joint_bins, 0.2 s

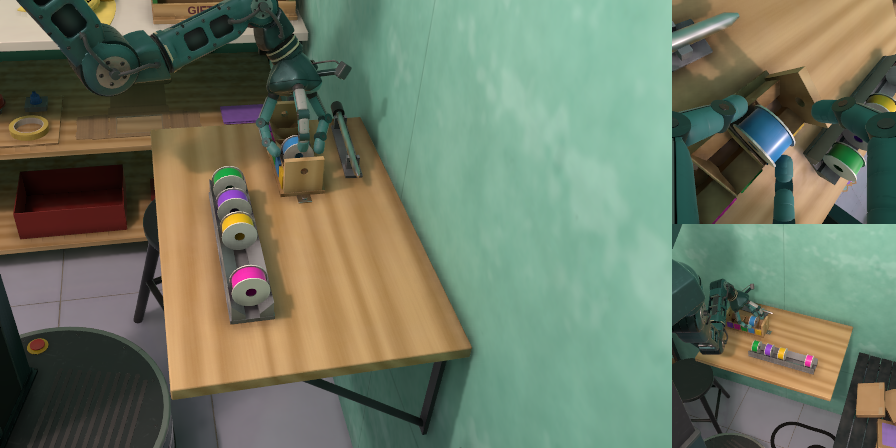R joints -35 21 85 -25 -79 157, 513 137 910, 16 -61 -77, -74 -59 32, 66, tips 0 -44 152, 31 18 151, -37 21 152. Torso joints 742. Base. Camera 550 -903 1610, 3 77 -64, 100 3 8

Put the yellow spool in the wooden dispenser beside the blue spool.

128 128 128 128 128 128 120 128 129 128 129 128 129 128 128 128 128 128 128 128
